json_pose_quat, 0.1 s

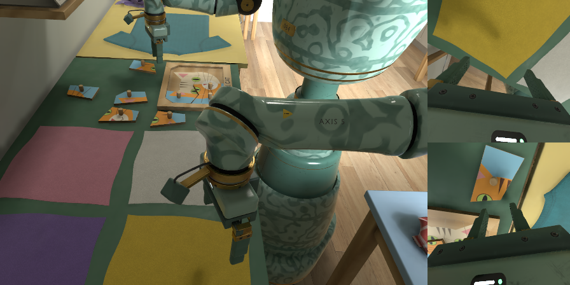R 375 -415 798, 0 0 -100, 6 -100 0, 44. L 437 351 864, -1 1 -100, 0 -100 -1, 110. Base. Camera 581 631 1307, -30 -70 -65, -94 35 5
{"right": {"position": [0.375, -0.415, 0.798], "rotation": [0.002, 1.000, 0.028, 0.001], "gripper": 0.044}, "left": {"position": [0.437, 0.351, 0.864], "rotation": [0.003, -1.000, 0.001, 0.003], "gripper": 0.110}, "base": [0.000, 0.000, 0.000]}

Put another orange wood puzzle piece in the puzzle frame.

{"right": {"position": [0.403, -0.417, 0.792], "rotation": [0.004, 1.000, 0.028, 0.002]}, "left": {"position": [0.438, 0.351, 0.864]}}
